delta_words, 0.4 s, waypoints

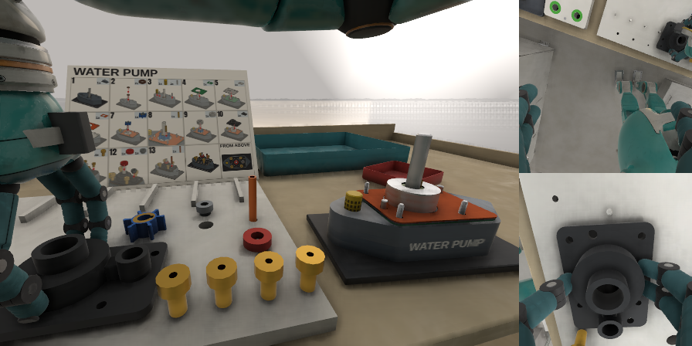R -178 141 162, 0 100 -1, -21 1 98, 59, tips 0 -38 145, 12 39 146, -12 39 147. L -355 -209 -18, 0 100 0, 88 0 48, 126, tips 0 75 145, 12 -74 147, -12 -74 147. Base. Head -29 18. Camera 189, 0 31 95, 100 0 0

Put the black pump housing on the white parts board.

R right 1 down 6 near 1 tipright 1 close 14t500527492i500477495m500475495 L right 0 B500500500 E501499
